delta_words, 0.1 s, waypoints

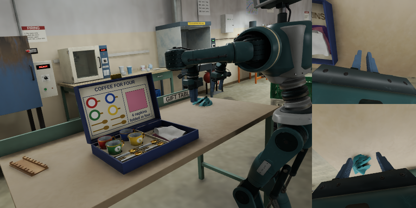R 380 309 1512, -16 96 21, -79 0 -61, 70. L 186 303 1242, 0 100 0, 82 0 57, 16. Base. Camera 449, -2 24 97, 100 10 0

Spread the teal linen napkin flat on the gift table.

R left 27 down 3 away 48 tipaway 3 tipleft 3 L right 3 near 2 cw 2 B500500500
